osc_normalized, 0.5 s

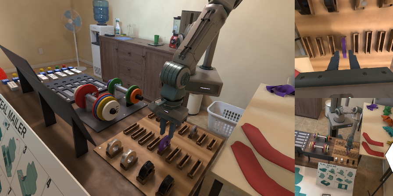R 579 -30 85, -1 1 -100, -45 -89 0, 24. Base. Camera 1057 -20 471, -87 -16 -47, -22 97 7

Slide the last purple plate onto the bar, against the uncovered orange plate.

[-0.003, -0.007, -0.130, 0.000, 0.000, 0.000, 0.57, 0.000, 0.000, 0.000]
